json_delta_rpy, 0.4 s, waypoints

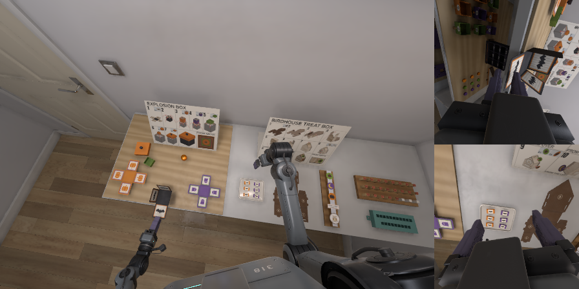R 359 -293 202, 0 0 -100, 0 -100 0, 94. L 206 331 14, 81 -29 -50, 48 -17 86, 22. Base. Camera 215 -11 989, 35 -7 -93, -20 -98 0

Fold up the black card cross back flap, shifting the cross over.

{"right": {"position": {"x": 0.0, "y": 0.2, "z": 0.2}}, "left": {"position": {"x": 9.8, "y": -3.6, "z": -0.4}, "rotation": {"roll": 0.0, "pitch": 0.1, "yaw": -0.2}}}
